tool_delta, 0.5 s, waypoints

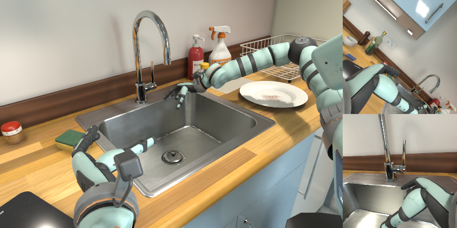R -12 438 885, -65 67 -37, -49 1 87, 61, tips 13 -11 103, 13 89 104, 6 37 62. L -82 211 312, 36 2 93, 93 -7 -36, 81, tips 13 10 103, 18 -89 104, 3 -89 105. Camera 631, -1 49 87, 100 3 0

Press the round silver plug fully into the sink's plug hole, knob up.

done
